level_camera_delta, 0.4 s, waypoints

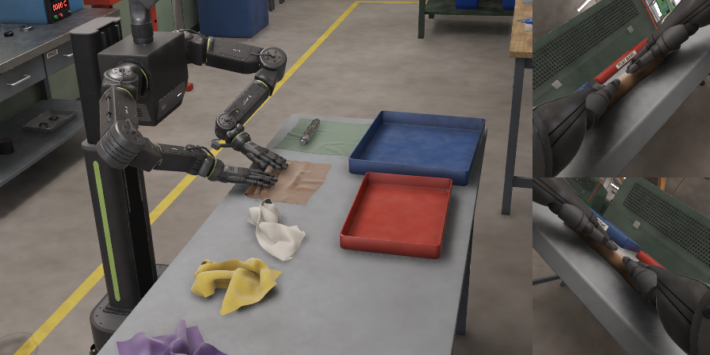R -99 961 1939, 35 93 12, 94 -35 -3, 26, tips 47 87 62, 23 121 81, 3 130 85, -14 121 82, -33 104 71. L -63 960 2043, 22 93 -30, -77 36 53, 25, tips 47 -87 63, 23 -121 81, 3 -129 86, -15 -122 82, -33 -105 70. Base. Camera 1757, -2 43 90, 100 5 0

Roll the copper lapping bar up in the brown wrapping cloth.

R480499507500500500501t500500500i500500500m500500497r500500500l500500500 L476500504499501502501t500500500i501495492m500500500r500500500l500502503 B500500500
